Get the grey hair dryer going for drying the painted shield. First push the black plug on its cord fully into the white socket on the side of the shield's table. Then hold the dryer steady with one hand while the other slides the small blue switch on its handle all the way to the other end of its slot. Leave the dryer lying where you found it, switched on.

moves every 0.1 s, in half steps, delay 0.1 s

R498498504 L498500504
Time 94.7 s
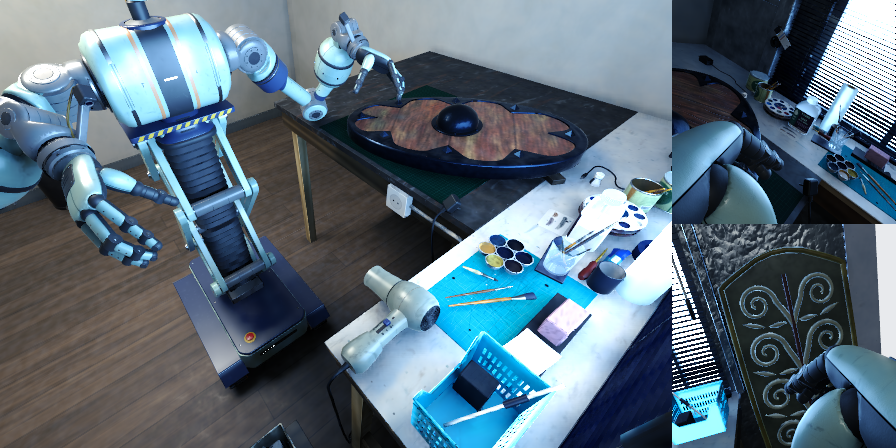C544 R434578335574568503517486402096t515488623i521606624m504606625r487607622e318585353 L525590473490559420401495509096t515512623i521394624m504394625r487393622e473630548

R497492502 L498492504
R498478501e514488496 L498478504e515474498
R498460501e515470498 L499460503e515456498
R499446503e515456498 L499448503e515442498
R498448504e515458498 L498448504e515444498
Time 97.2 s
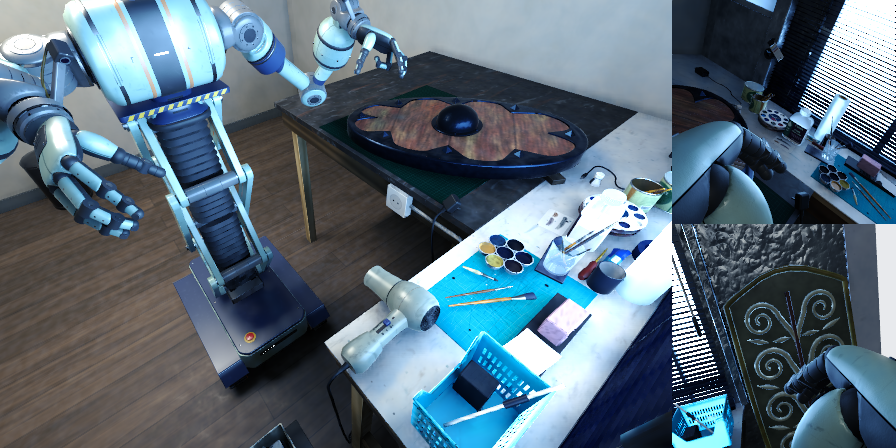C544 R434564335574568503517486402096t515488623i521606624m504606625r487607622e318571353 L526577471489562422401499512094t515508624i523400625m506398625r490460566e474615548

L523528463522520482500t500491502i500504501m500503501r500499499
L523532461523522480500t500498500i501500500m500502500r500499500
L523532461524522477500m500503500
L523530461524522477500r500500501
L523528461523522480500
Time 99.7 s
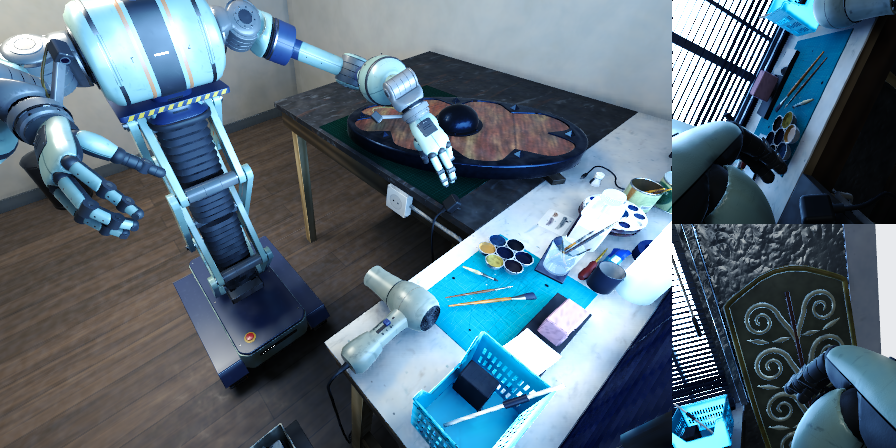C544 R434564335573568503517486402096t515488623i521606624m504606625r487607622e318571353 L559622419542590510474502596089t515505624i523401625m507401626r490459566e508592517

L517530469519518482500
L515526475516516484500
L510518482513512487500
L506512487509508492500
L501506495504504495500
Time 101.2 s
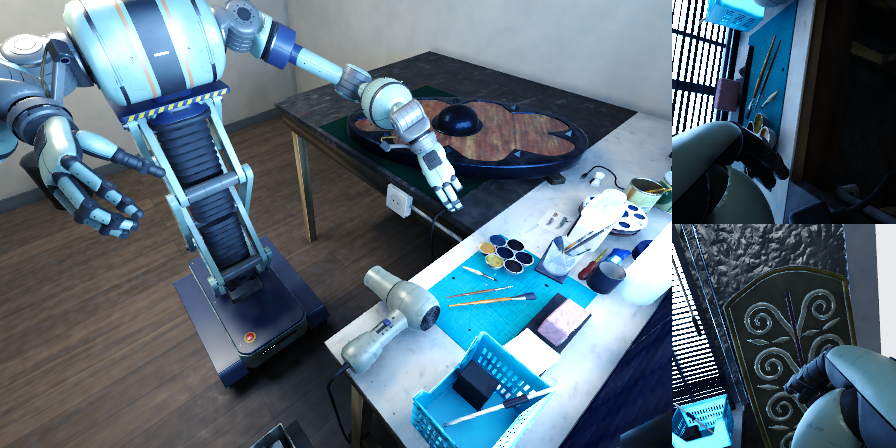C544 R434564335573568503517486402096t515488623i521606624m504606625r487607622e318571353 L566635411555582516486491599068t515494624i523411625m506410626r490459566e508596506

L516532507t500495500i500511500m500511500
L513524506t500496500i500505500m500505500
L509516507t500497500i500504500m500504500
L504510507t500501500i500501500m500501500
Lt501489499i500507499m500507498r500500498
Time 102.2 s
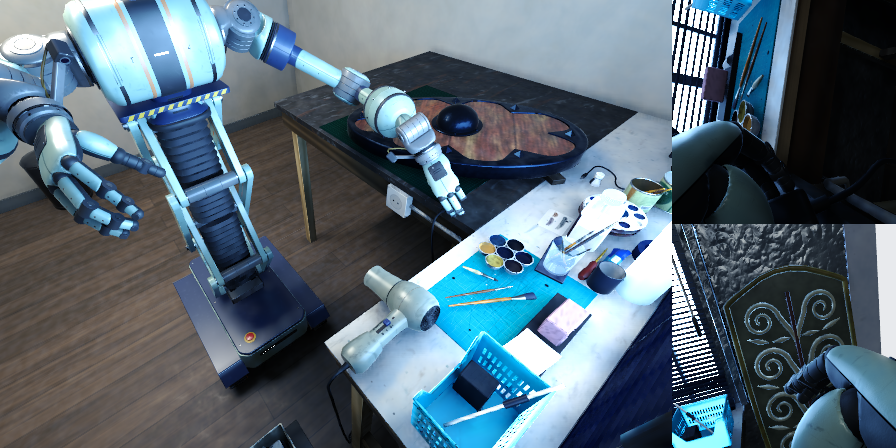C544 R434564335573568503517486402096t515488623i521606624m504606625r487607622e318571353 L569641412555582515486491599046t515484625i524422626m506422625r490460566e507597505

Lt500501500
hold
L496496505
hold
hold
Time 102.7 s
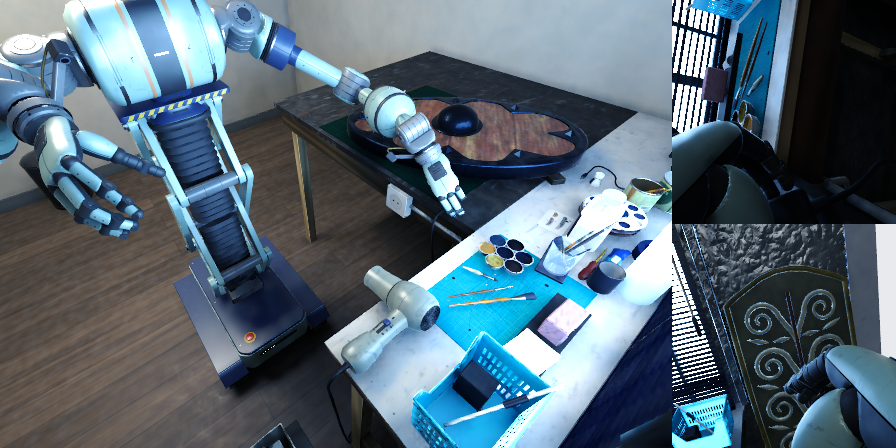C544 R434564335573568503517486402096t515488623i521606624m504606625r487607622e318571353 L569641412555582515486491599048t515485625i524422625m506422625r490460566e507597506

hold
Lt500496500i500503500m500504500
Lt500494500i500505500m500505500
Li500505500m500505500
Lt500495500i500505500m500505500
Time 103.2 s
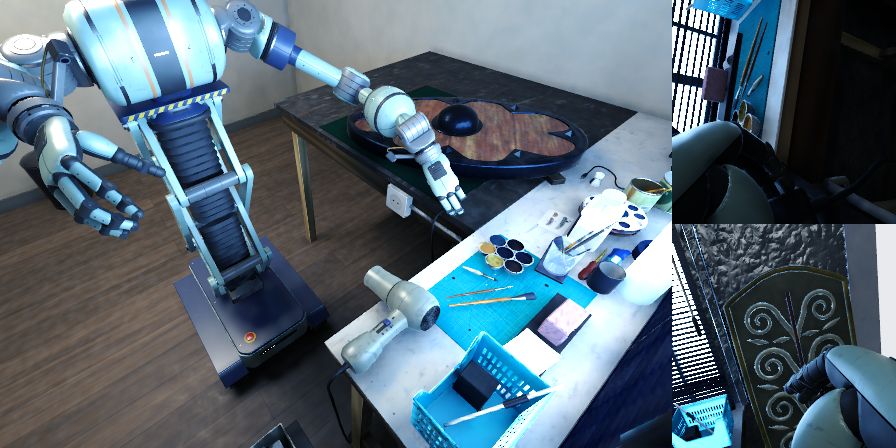C544 R434564335573568503517486402096t515488623i521606624m504606625r487607622e318571353 L569641412555582515486491599039t515480625i524426625m506427625r490460566e507597506

Lt500495500i500505500m500505500
Lt500495500i500505500m500505500
Lt500500499i500505500m500501500
Lt500495499i500502500m500503499r500500499
Lt501488497i499503499m500505498r500500497
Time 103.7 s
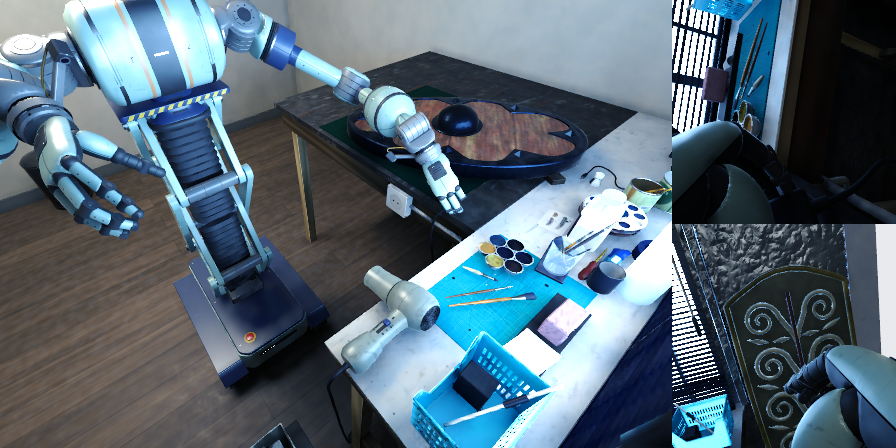C544 R434564335573568503517486402096t515488623i521606624m504606625r487607622e318571353 L569641412555582515486491599033t515479625i524430626m506430626r490460566e507597506

Lt501482496i499505498m500507497
Li499506498r500500497
L498498504i500507499m499508498r500500497
Lt501485497
Lr500500497
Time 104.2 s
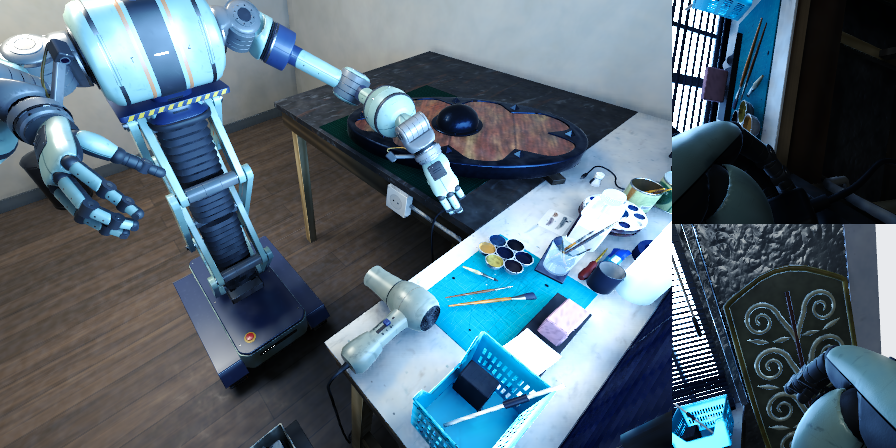C544 R434564335573568503517486402096t515488623i521606624m504606625r487607622e318571353 L569641412555582515486491599031t515476624i524430625m506430625r490460562e507597506

hold
L494490501i499507498m500508497r500499497
L485474497501496497500
L463468496503492489500
L432478498505488481500r500499498
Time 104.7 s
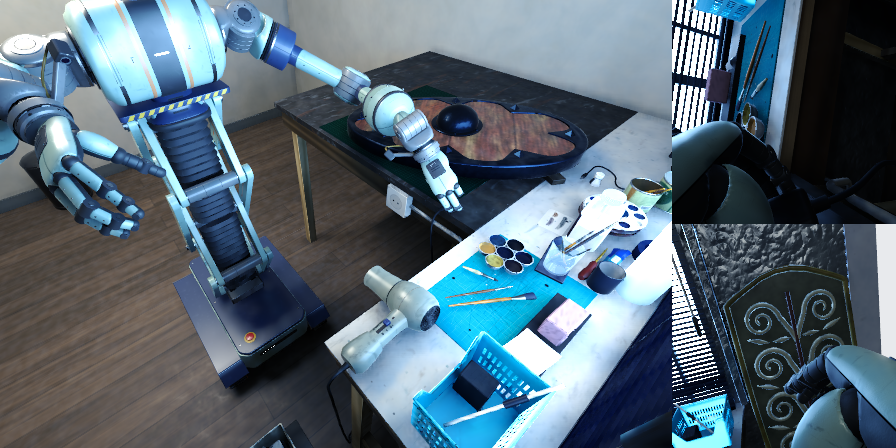C544 R434564335573568503517486402096t515488623i521606624m504606625r487607622e318571353 L566637412557580518483490598031t515477625i524430625m506430625r490459558e507597506

L409500507506484475500
L400516515507480473500
L404534526506478471500
L415546534507478468500
L428556543509478467500e460550484
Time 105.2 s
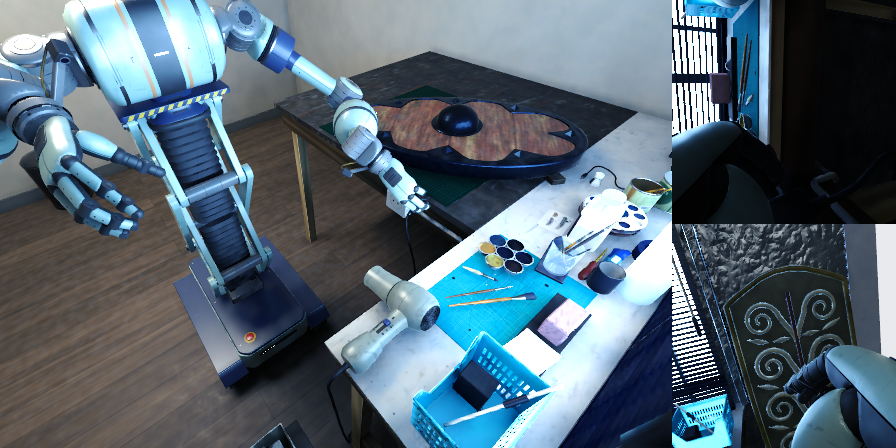C544 R434564335573568503517486402096t515488623i521606624m504606625r487607622e318571353 L544642417570563533464491593031t515477625i524430625m506430625r490458556e499608508

L441564549510478469500e460546484
L453568553510478469500
L461568556508478470500
L466560548507482473500
L471550541506484475500
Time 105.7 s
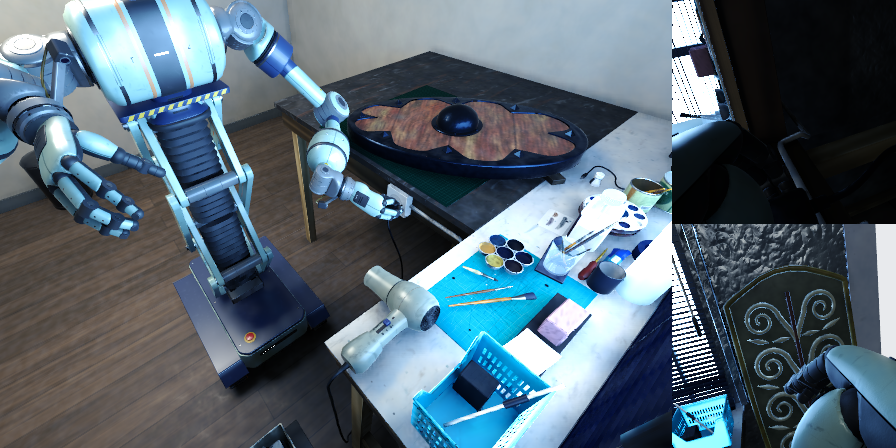C544 R434564335573568503517486402096t515488623i521606624m504606625r487607622e318571353 L532659431576541551445497584031t515477625i524430625m506430625r490458556e489619509

L477538532505488481500
L484526524505492488500
L490514515503496494500
hold
hold
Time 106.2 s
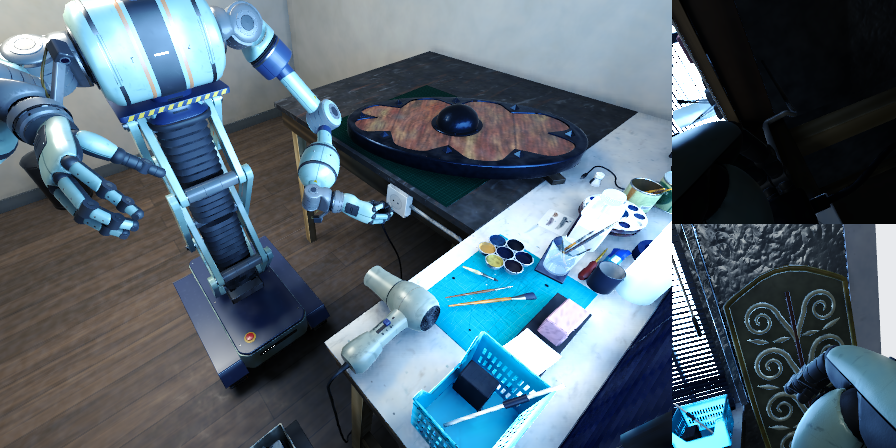C544 R434564335573568503517486402096t515488623i521606624m504606625r487607622e318571353 L528665436576531557440500580031t515477625i524431625m506430625r490458556e484623508

hold
hold
hold
L501498502
hold
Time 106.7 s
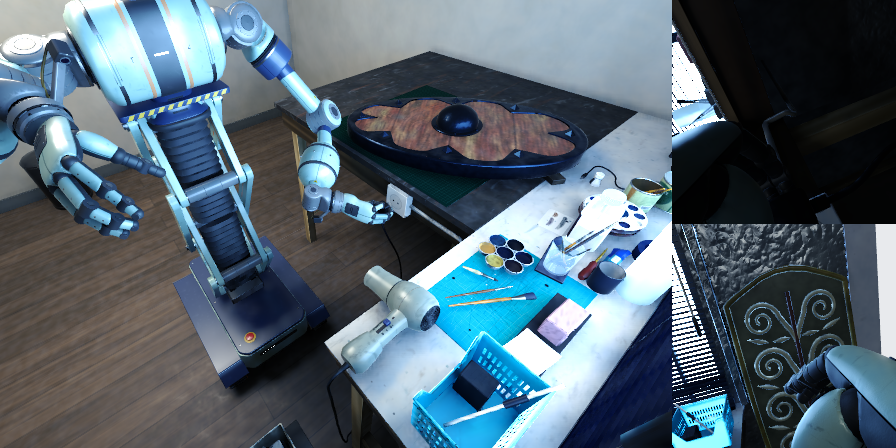C544 R434564335573568503517486402096t515488623i521606624m504606625r487607622e318571353 L528665436576532557440500580031t515477625i524431625m506430625r490458556e484623508

hold
hold
L501500506497502502500
L507500512496506505500
L511500514
L513498513t502485497r500499499
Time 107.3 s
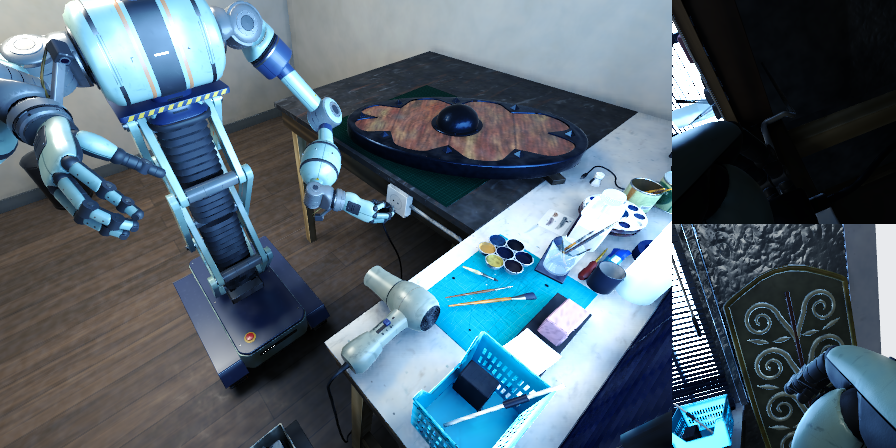C544 R434564335573568503517486402096t515488623i521606624m504606625r487607622e318571353 L530665437576534555442500581031t515477625i524431625m506430625r490458556e485621511

L513498513
L513498513
L513498513
L513498513
hold
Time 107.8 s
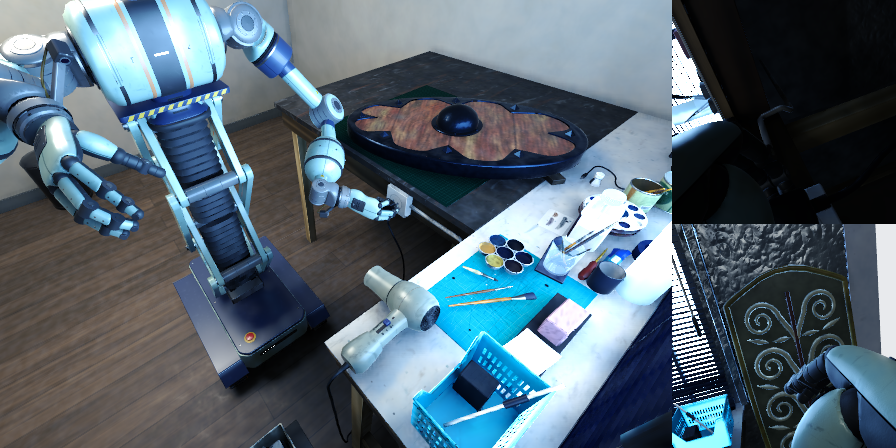C544 R434564335574568503517486402096t515488623i521606624m504606625r487607622e318571353 L534665440576534555442500581031t515477625i524431625m506431625r490457555e487620513

L503498505
L503498505500500500500
hold
hold
hold
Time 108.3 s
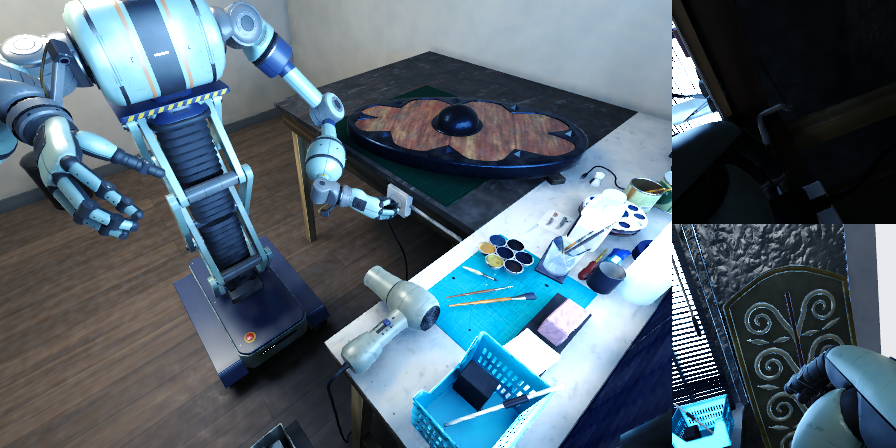C544 R434564335574568503517486402096t515488623i521606624m504606625r487607622e318571353 L534665440576535554442499582031t515477625i524431625m506431625r490457555e487620514

hold
hold
hold
L503498505t502480495i499509498m499509497r500500501
L507498508t503468489i498515496m499515495
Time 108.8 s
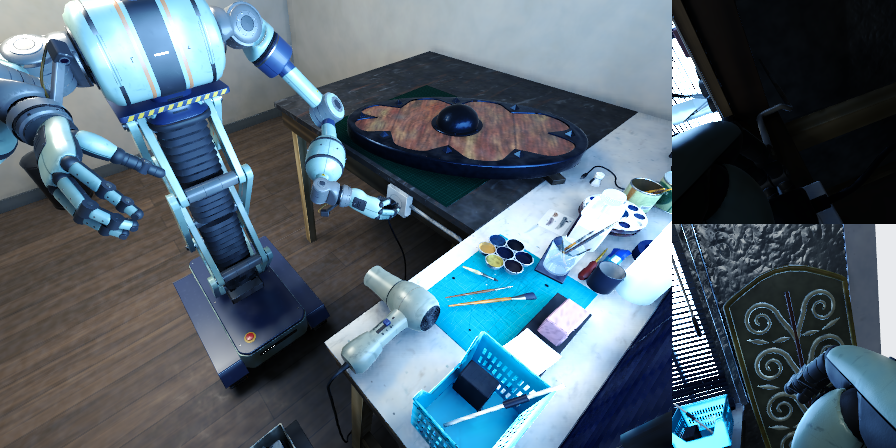C544 R434564335574568503517486402096t515488623i521606624m504606625r487607622e318571353 L534665440576535554442499582031t515477625i524431625m506431625r490457555e487620514

L511498510t504459482i498520494m499520492
L513498513t504459482
L515498514t504459482i497521493m499521492
L515498514
L515498514
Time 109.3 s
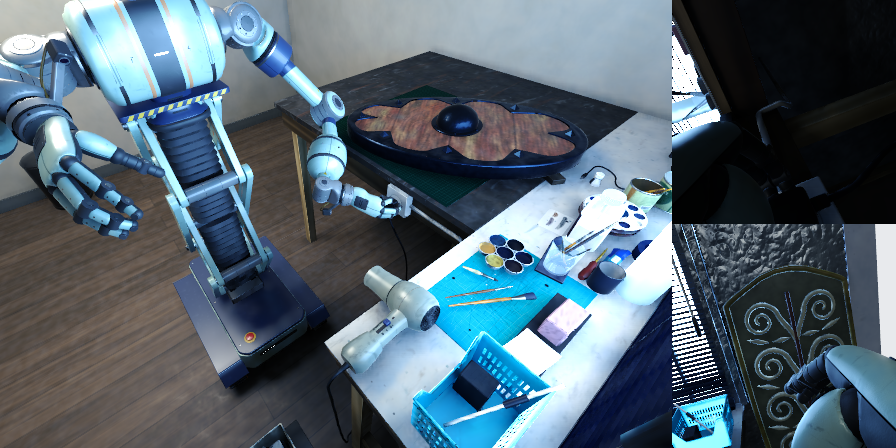C544 R434564335574568503517486402096t515488623i521606624m504606625r487607622e318571353 L535665441576535554442499582029t516475624i523431625m506431625r490457556e488619515

L519498517
L523498519e512490493
L527498521
L530498524
L531498526
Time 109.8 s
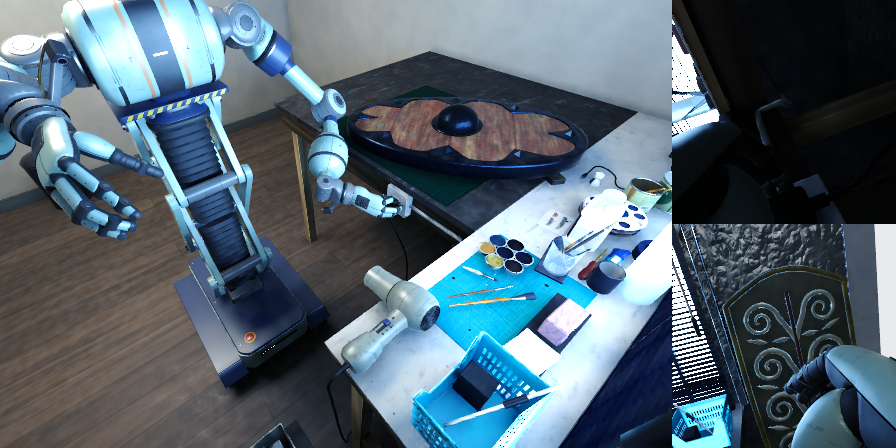C544 R434564334574568503517486402096t515488623i521606624m504606625r487607622e318571353 L536665442577535554443499582029t516475624i523431625m506431625r490457556e489618516

hold
hold
hold
L519498517
L508498509
L499498503
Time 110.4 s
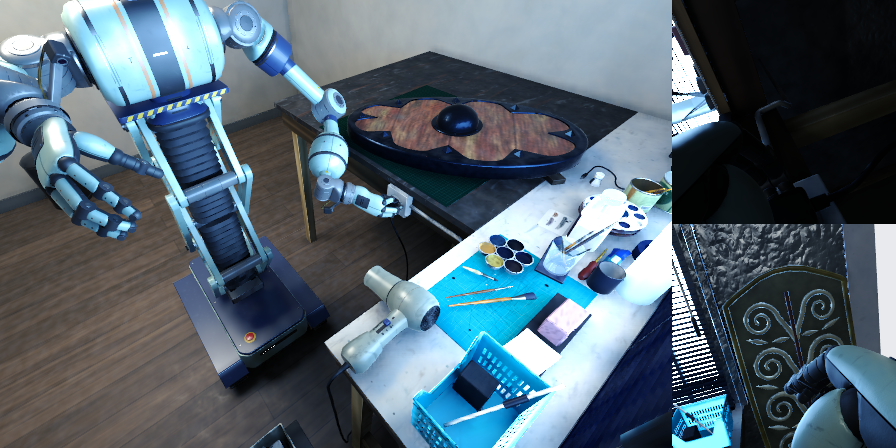C544 R434564335574568503517487402096t515488623i521606624m504606625r487607622e318571353 L536665442577535554443499582029t516476624i523431625m506431625r490457556e489618516

L494498497
L494498497
hold
hold
Rt500503501i500497501m500497500r500497500 Lt502477493i499510497m500511496
Rt500505501i500495501m500495500r500495500 Lt501500500i500501500m500501500
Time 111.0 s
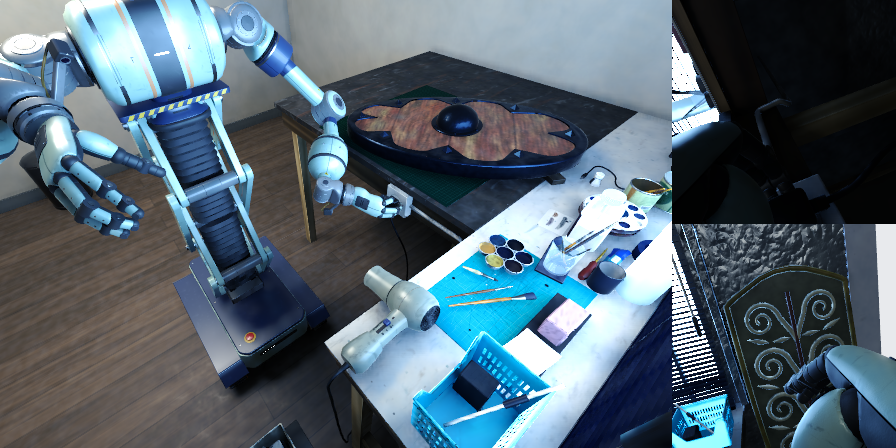C544 R434564335573568503517486402096t515488623i521605624m504606625r487606622e318571353 L536665442576534555442499581030t515476624i523431625m506431625r490457556e488619515

Rm500495500r500495500 Lt500501500i500499500m500499500
Rt500503501i500497500m500499500r500496500
Rt500510502i500495501m500497500 Lt500500499i500499500m500499500
Rt500501500i500499500m500499500r500499500 Li500499500
Rt500505501i500497501m500498500 Lt500504500i500495500m500495500
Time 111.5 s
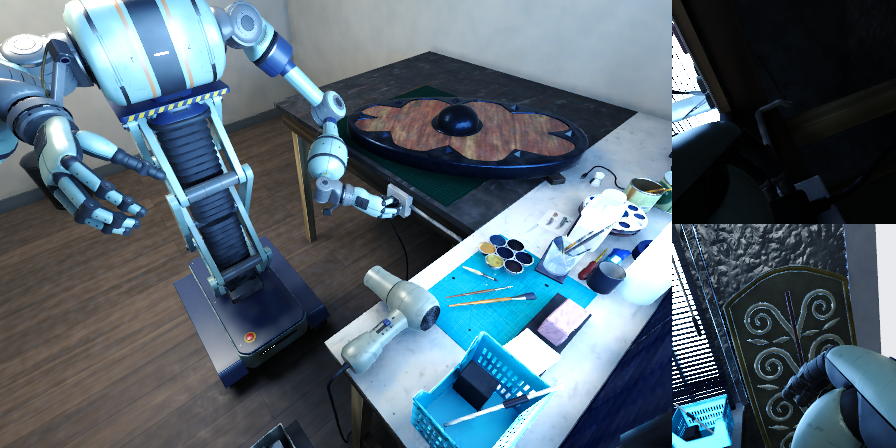C544 R434564335573568503517486402085t515498626i521598626m504600625r488600622e318571353 L536665441576534555442500581035t515479624i523429625m506429626r490457556e488619514

Rt500496499i500502500 Lt500508500i500492500m500493499r500502504
Lt500509500i501489500m500491499r500501505
Lt500506500i501493500r500501505
Lt500502500i501497500m501497500r500501505
Li500501500r500501504
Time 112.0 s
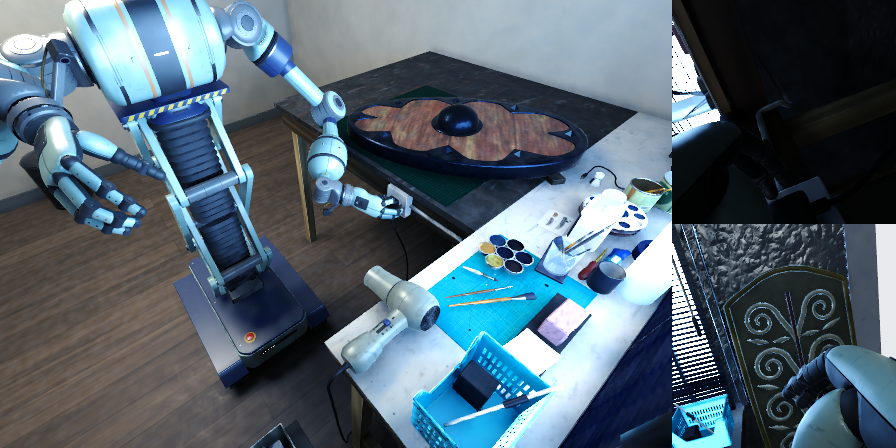C544 R434564335573568503517486402090t515495625i521600626m504600625r488600622e318571353 L536665441576534555442500581054t515488624i524418625m506419625r490458561e488619514

Li500502500r500501504
hold
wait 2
L496494500498500504500
L491488496493500509500
L487480489488500514500t500499500
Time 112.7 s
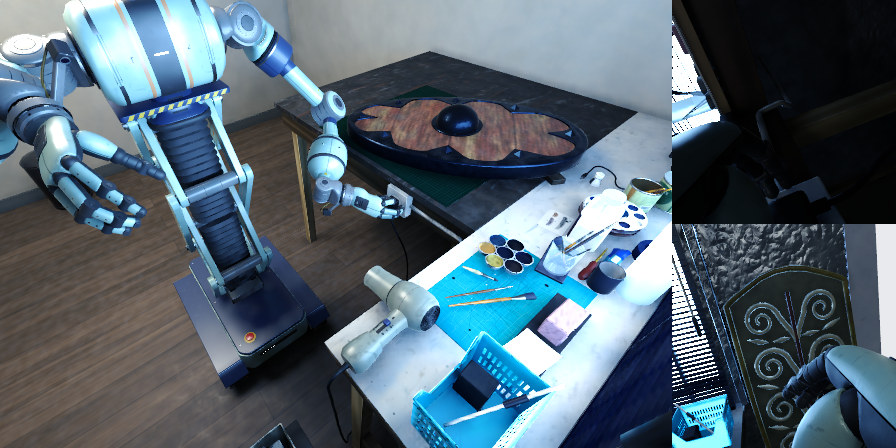C544 R434564335573568503517486402090t515495625i521600626m504600625r488600622e318571353 L535665441576537554442499581053t515487624i524420625m507419625r490460566e488619515

L481470483483500519500
L484454472479502524500
L490438459475504524500
R504502500 L501422446474506522500
R518510494497496499500 L508414439473508521500e528480465
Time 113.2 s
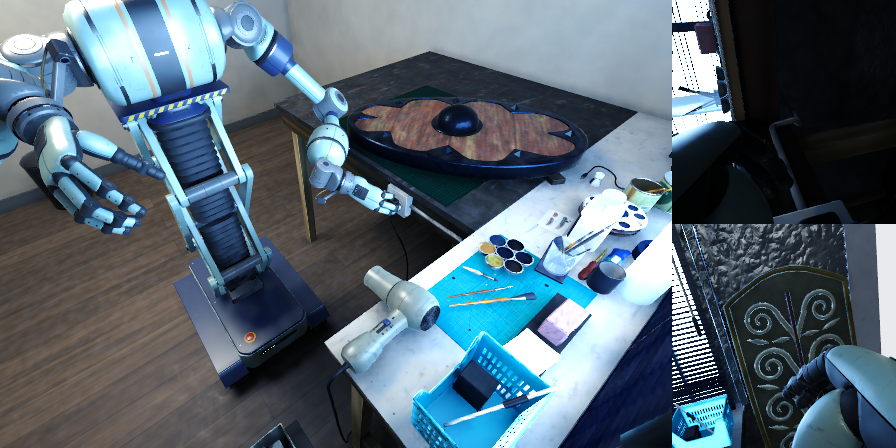C544 R434564335574568503517486402090t515495625i521600626m504600625r488600622e319571353 L532655433568559544444503583052t515487624i524420625m507419625r490460566e491616515

R535522489496494500500 L514410436472508519500e529478459
R548532483496492500500 L515410435471508517500
R556534481493490500500 L512414430471510517500
R558534480492490498500 L506420424469510518500
R558534480492490498500 L503430419469510518500
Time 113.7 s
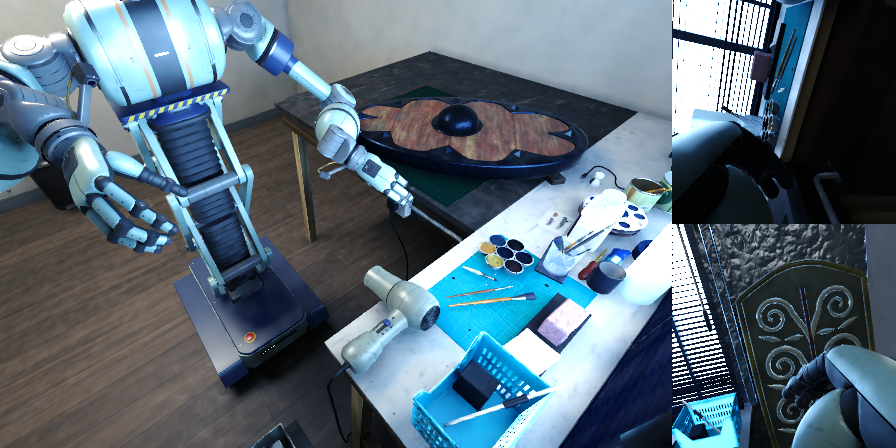C544 R446571330573568505523482404090t515494625i521600626m504600625r488600622e327576352 L535633414559578521449516585052t515487624i524420625m507419625r490460566e497611507

R557536478493490500500 L498440413469510518500
R557536478493490500500 L493454405470510520500
R558536480493490500500 L485468400470510520500
R558536480493490500500 L482480399469510518500
R558534480493490500500 L478490399470510516500
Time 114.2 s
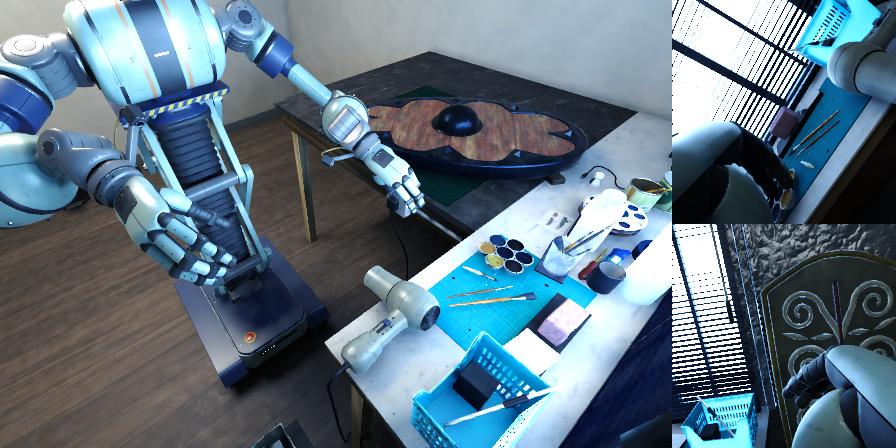C544 R461581324572568508532476408090t515494625i521600626m504600625r488600622e339580352 L533621388545589494452529583052t515487624i524420625m507419625r490460566e495611490

R558534480495490499500 L475496399471510515500e477498421
R558534480495490499500 L472500398472510516500
R558536480493490500500 L475500399471510517500
R558534480492492498500 L474502397471510517500
R556534481492492498500 L475504399472510516500
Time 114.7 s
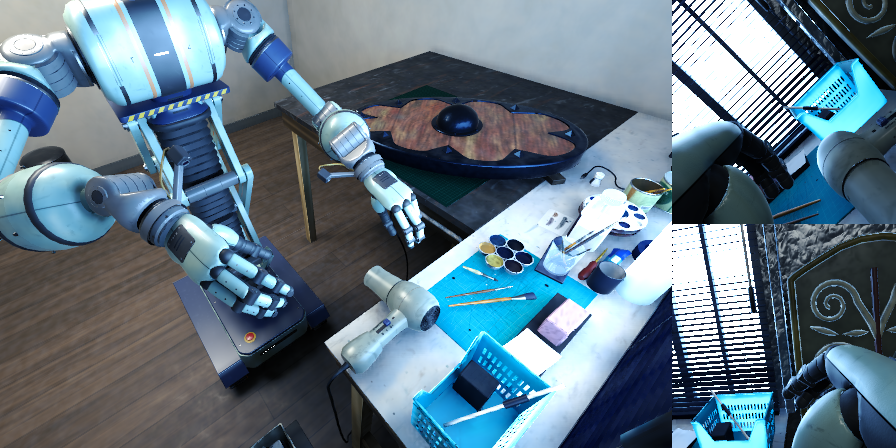C544 R477591318572569511541471414090t515494625i521600626m504600625r488600622e353582354 L526620360529590468453543577052t515487624i524420625m507419625r490460566e489611473

R555534484493490500500 L473502400472508516500
R550534487494490501500 L476502408474508515500
R543528491496492500500 L476502419478508513500
R534522494496494498500 L481502437480506509500
R525516499497494499500 L485502455485504506500
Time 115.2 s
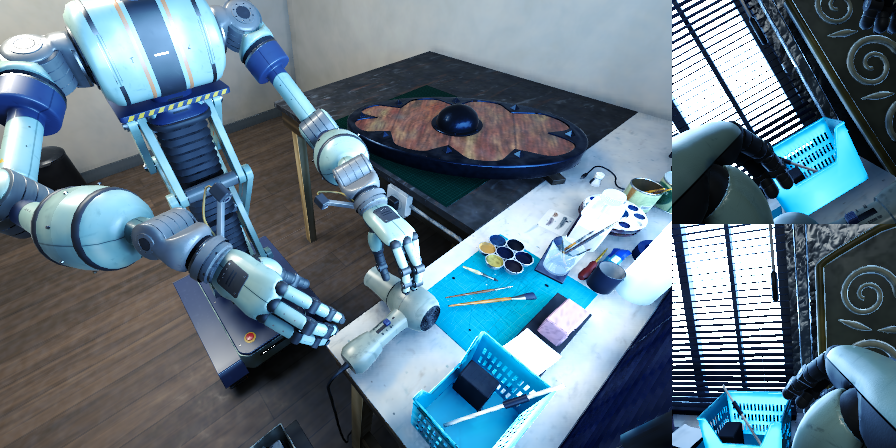C544 R491600313571569513548467419090t515494625i521600626m504600625r488600622e366580356 L520621334513584447452552571052t515487624i524420625m507419625r490460566e481608457

R513508502497496499500 L489498474491502505500
R501500506
R495500512
hold
hold
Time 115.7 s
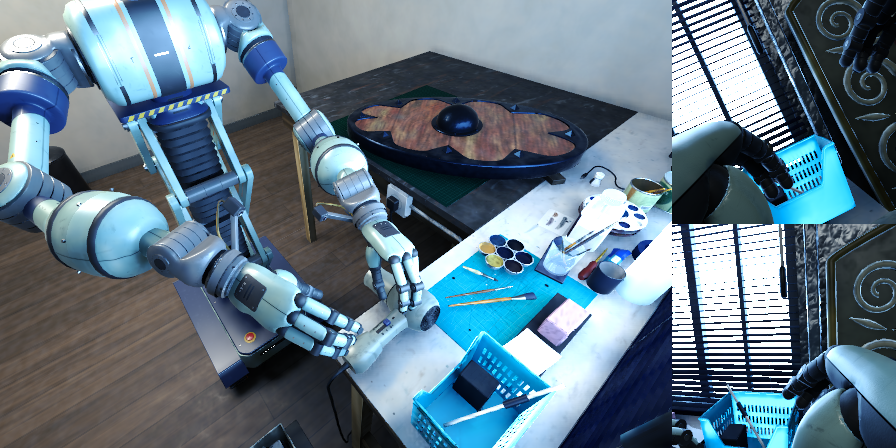C544 R494602311571569514549465420090t515494625i521600626m504600625r488600622e369578357 L518621329510581443451554568052t515487624i524420625m507419625r490460566e480606454

L498500504
hold
R494498513
hold
R494498513
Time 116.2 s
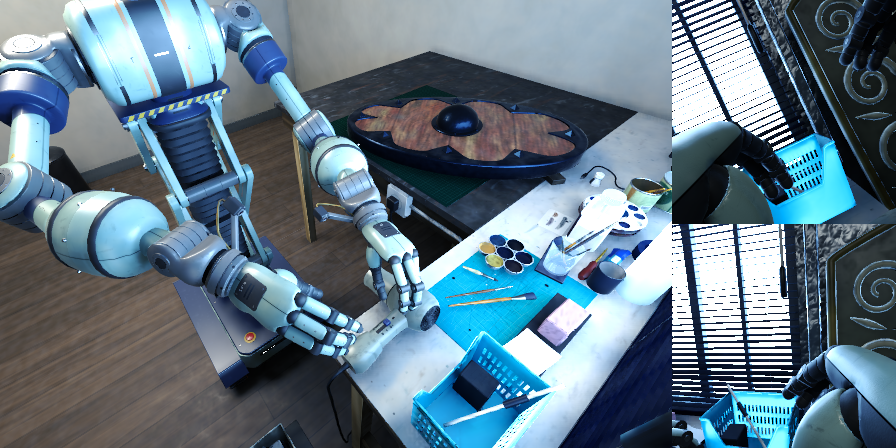C544 R494602312571569514549465420090t515494625i521600626m504600625r488600622e369578357 L519621329510581443451554568052t515487624i524420625m507419625r490460566e480606454

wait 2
Lt501500500i500499500
Lt516492501i501489500m500496501r500500501
Lt541472494i502471495m500480502r500500518
R494498513 Lt552450478i502455485m499458497r497477546
Lt537435461i501457479m498441482r494426547
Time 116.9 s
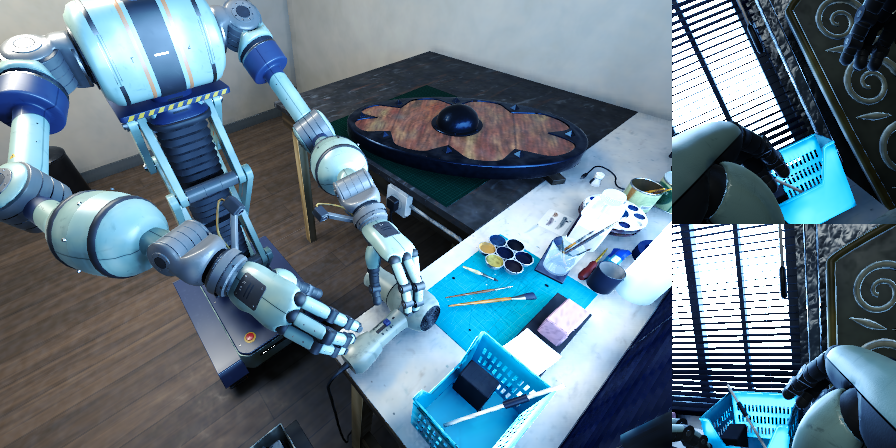C544 R494602312571569514549465420090t515494625i521600626m504600625r488600622e369578357 L519621329510581443451554568053t555462619i526391621m507398627r490459588e480606454

Lt500433454i501470481m498455480r493400513
Lt484456469r496421485
Lt488482487i500492492m499491492r499473487
Lt496500502i497506506m499502502r500497497
Lt498515510i491536523m499539518r501520512
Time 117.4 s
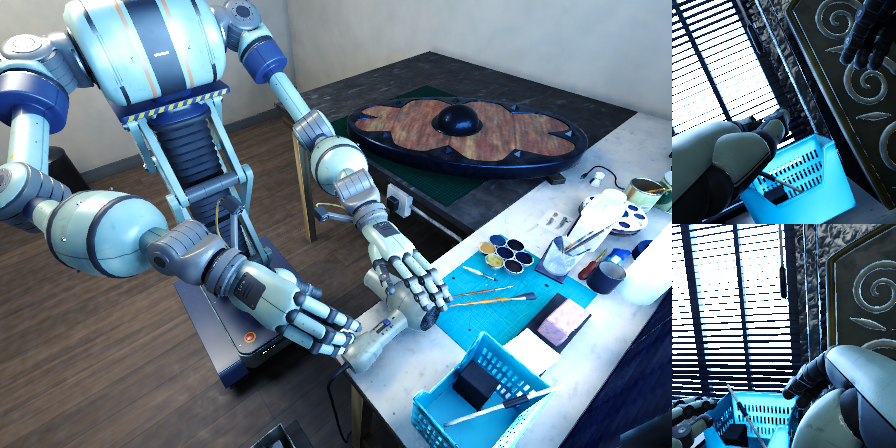C544 R494602312571569514549465420090t515494625i521600626m504600625r488600622e369579357 L519621329510581443451554568027t559399575i526361601m504352607r483363605e480606454

Lt489528513i491570528m500587505r504568510
Lt477540508i495579515m502593469r507592476
Lt469543496i499552502m503560450r506571451
Lt475530492i500522497m502520463r504528454
Lt487515494i500507498
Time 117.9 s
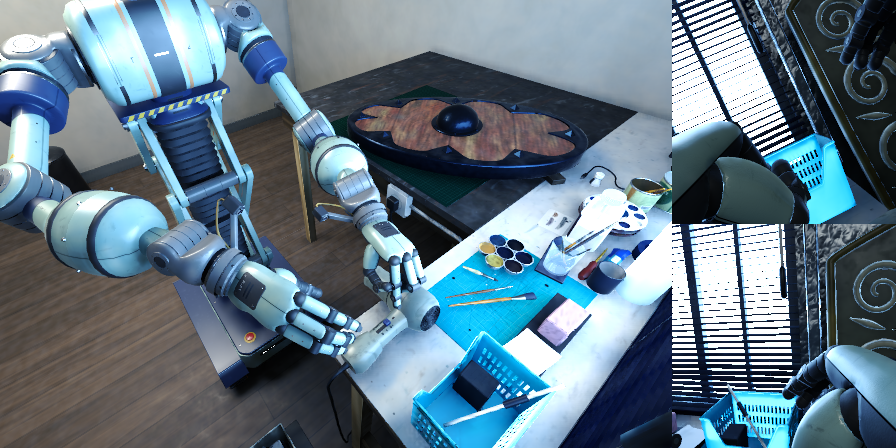C544 R494602312571569514549465420090t515494625i521600626m504600625r488600622e369579357 L519621329510581443451554568000t529450584i517449625m506456578r490460573e480606454

Lt493505497r500500493
Lt498502498i500503499m500500499
R495502512 L497496502
R495508512e524506509 Lt499501499e505486481
R495518512e523516507 Lt499500500i500499500e508494482
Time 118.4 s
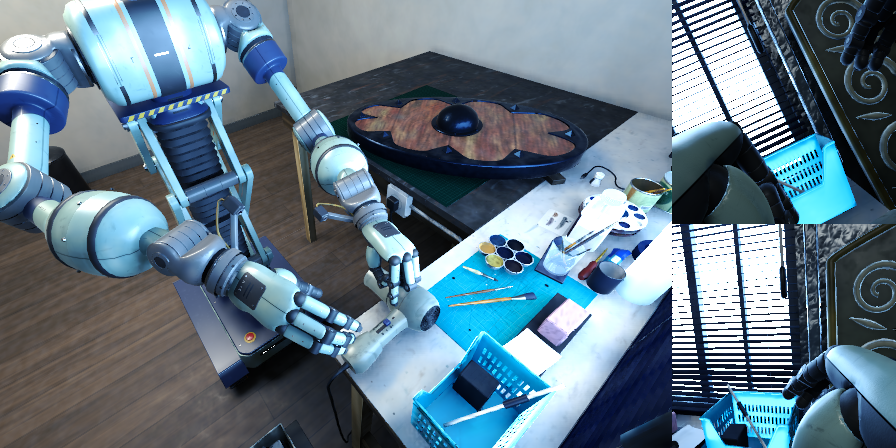C544 R494602312571569514549465420090t515494625i521600626m504600625r488600622e369579357 L518621328510581443451554568000t522456580i517453624m506456575r490460566e480606454

R494526510e523522507 L496498505e506502483
R494526510e523524507 Le505504481
R494530510e523528507 Li500498501e504506479
R495538512e523536507 Li500498501e506512478
R495540512e523538507 Le506514478
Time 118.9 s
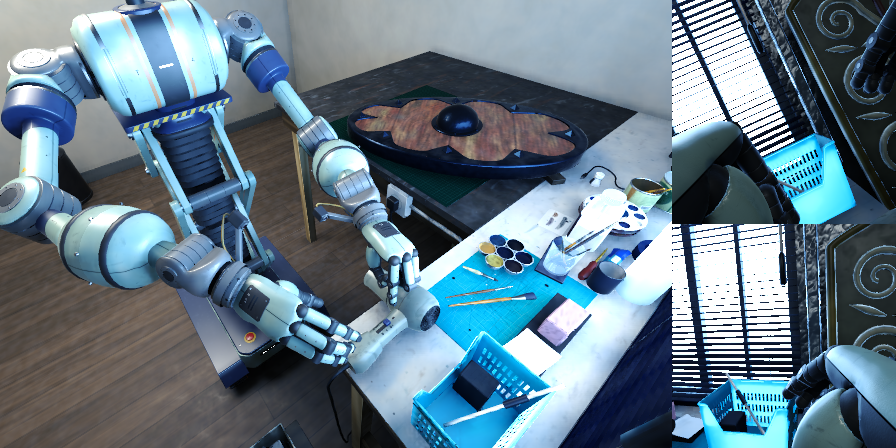C544 R494611312571569514549465420090t515494625i521600626m504600625r488600622e369588357 L518621329510581443451554568000t521456580i518453624m506456575r490460566e482612454

R494540510e523540507 Le506514478
R494540510e523538507 L499496503e506512478
R494540510e523538507 Le506512478
R495538512e523536507 Le506512478
R494536510e523534507 Le504510479
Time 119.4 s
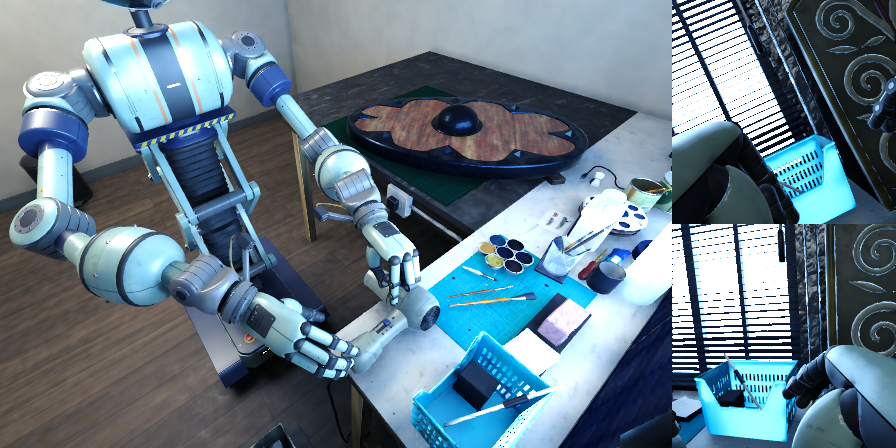C544 R494622312571569514549465420090t515494625i521600626m504600625r488600622e369599357 L518621329510581443451554568000t521456580i518452625m506456575r490460566e484619452

R494532510e523530507 Le502506480
R494528510e523524507 Le502504483
R495522512e523518507 L497498502e502500483
R496516509e523512507 Le500496484
R496508509 L498500504
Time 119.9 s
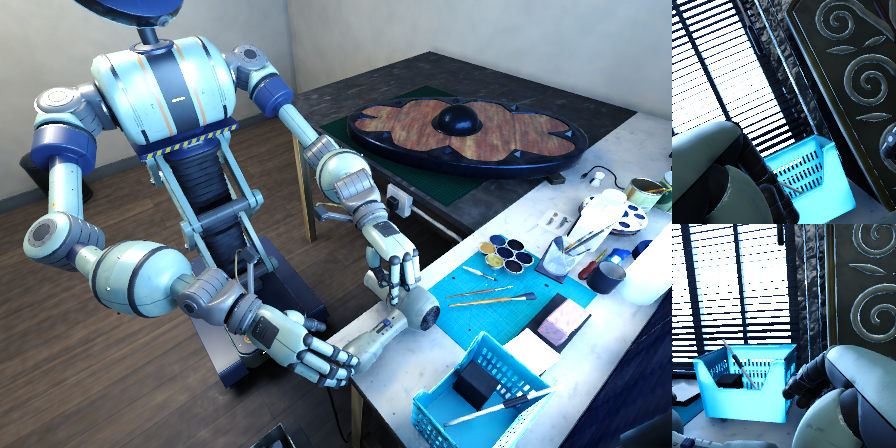C544 R494629312571569514549465420090t515494625i521600626m504600625r488600622e369606357 L518621328510581443451554568000t521456580i518452625m506456575r490460566e486623451

hold
L498498504
hold
hold
R506512515m500499500r500499500
R517522518499502503500t500504500i500497500m500495500r500496500
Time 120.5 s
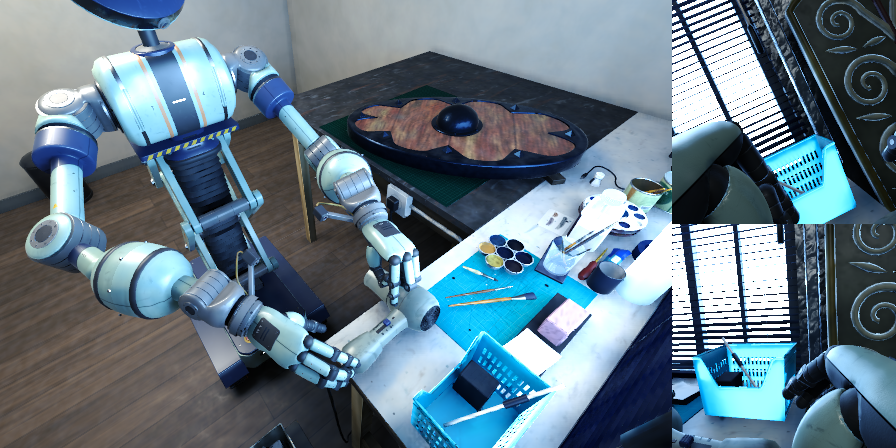C544 R494629312571569514549465420090t515494625i521600626m504600625r488600622e370606357 L518621329510581443451554569000t521456580i518452625m506456575r490460566e486623451

R529532522t500507500i500493500m500492500r500492500
R532534523t500510500i500491500m500490500r500490500
R527532521t500510499i500491499m500495500r500490500
R518524519t500503499i500493499m500495500r500495500
R511516519t500503500i500498500m500496500r500497500
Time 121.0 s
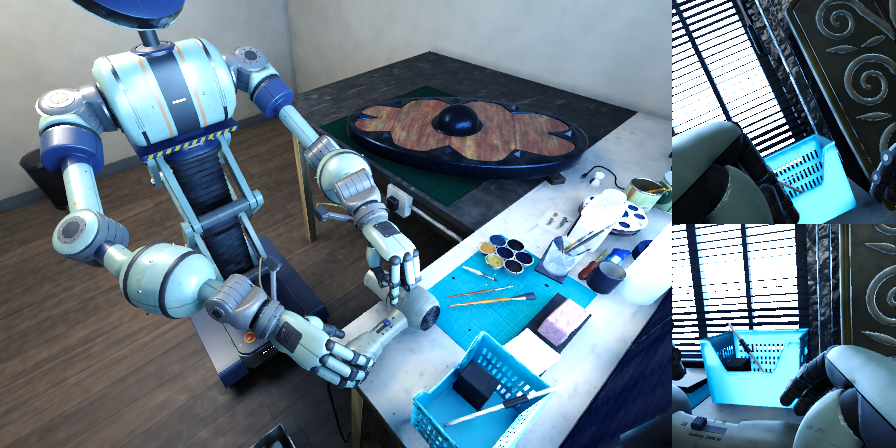C544 R502637314570570513549465420070t515505625i521589626m504590625r488589622e379608361 L519621329510581443451554568000t521456580i518452625m506456575r490460566e486623451

R505510520t500504500i500498500m500499500
R498502517t500514500i500493500m500497500
Rt500502500i500499500m500499500
Rt500497500i500501500
hold
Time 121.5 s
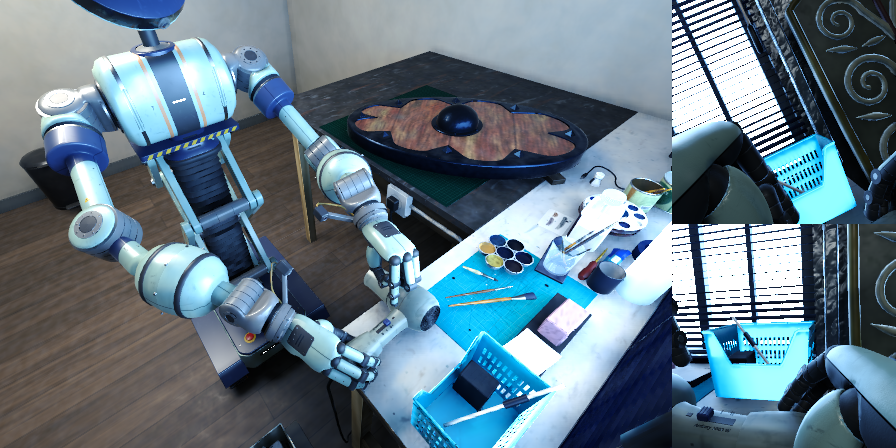C544 R505640314571570513549465420054t515515624i521582625m504586625r488586622e383607364 L519621329510581443451554569000t521456580i518452625m506456575r490460566e486623451

hold
hold
Rt500504500i500496500m500496500r500497500 L498502504
Rt500505500i500495500m500495500r500495500 L498506504
Rt500505500i500495500m500495500r500495500 L498512504
Rt500504500i500495500m500495500r500495500 L498516504497500499500
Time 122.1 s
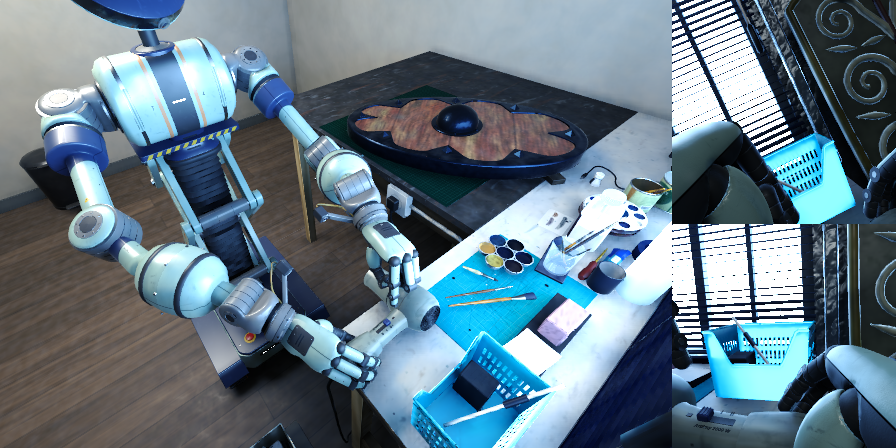C544 R505640314570570513549465420054t515512624i521581625m504582625r488583622e383607364 L519622329510581443451554568000t521456580i518452625m506456575r490460566e486624451

Rt500504500i500495500m500495500r500495500 L496518505
Rt500504500i500495500m500495500r500495500 L496516505
Rt500504500i500495500m500495500r500495500 L498512504500502500500
Rt500504500i500495500m500495500r500495500 L498512504
Rt500499500i500495500m500499500r500495500 L498510504
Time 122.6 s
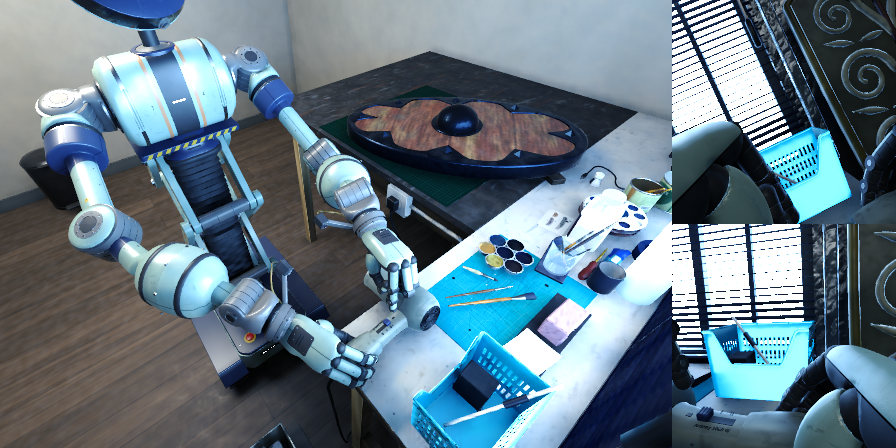C544 R505640314570570513549465420042t515517624i521574625m504575626r488575622e383607364 L519627329510581442452555568000t521456580i518452625m506456575r490460566e485626452

Rt500507499m500498499r500494500 L498506504
Rt501523495i500489497m500494498 L497502502
Rt503537489i499482495m500490497r500495499
Rt503540487i499480494m500489497r500494498
Rt503540486i499478493m500487496r500493498
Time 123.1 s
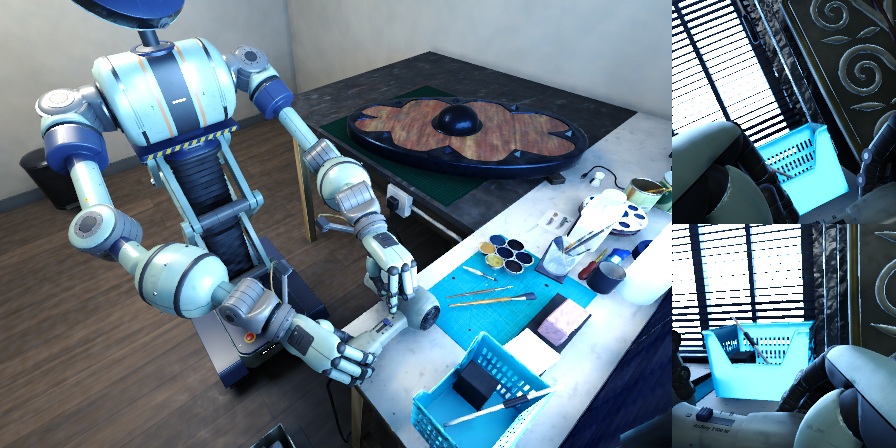C544 R505640314570570513549465420038t516519624i521571625m504573625r487571622e383607364 L519628329510581442452555568000t521456580i518452625m506456575r490460566e485627452

R489496516500502500500
Rr501494499
L496496505
hold
L496498505
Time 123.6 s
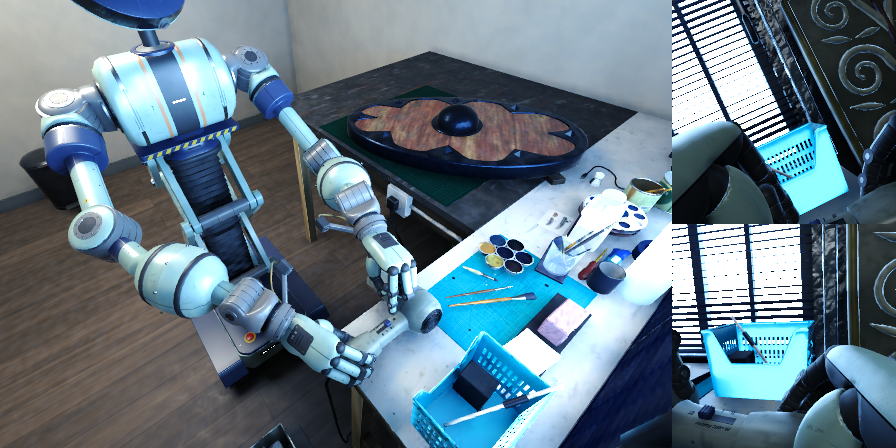C544 R505640314570570513549465420038t516519624i520571625m504573625r487570622e383608364 L518628329510581442452555568000t521456580i518452625m506456575r490460566e485627452

hold
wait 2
Rt501539486m501488497 L498502501
L502508499
L502512499
L503512501
